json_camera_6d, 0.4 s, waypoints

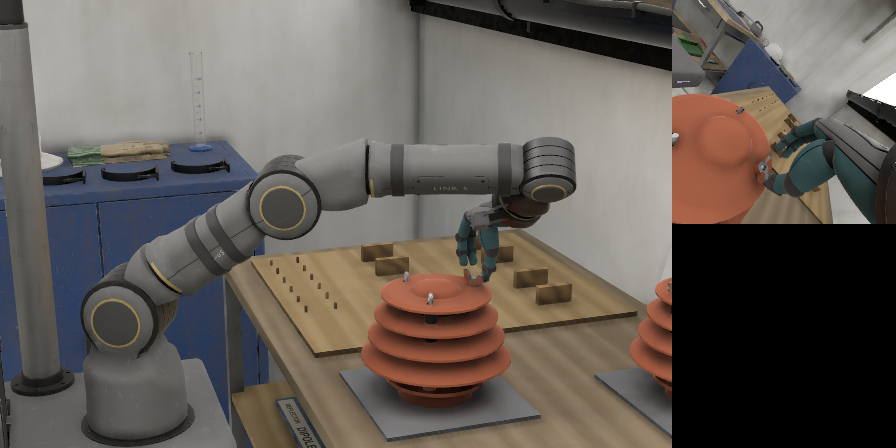R 189 56 1402, -6 89 46, -35 -45 82, 31, tips 12 19 104, 20 63 105, 6 63 106. Base. Camera 628, -1 -96 -28
{"arm": {"position": [0.189, 0.056, 1.402], "rotation": [-0.936, 0.110, -0.335, -0.348, -0.450, 0.823], "gripper": 0.031, "thumb": [0.012, 0.019, 0.104], "index": [0.020, 0.063, 0.105], "middle": [0.006, 0.063, 0.106]}, "base": [0.000, 0.000, 0.000]}

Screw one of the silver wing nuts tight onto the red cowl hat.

{"arm": {"position": [0.175, 0.061, 1.391], "rotation": [-0.918, 0.122, -0.376, -0.395, -0.352, 0.849], "gripper": 0.034, "thumb": [0.011, 0.016, 0.104], "index": [0.020, 0.063, 0.105], "middle": [0.006, 0.063, 0.106]}, "base": [0.000, 0.000, 0.000]}
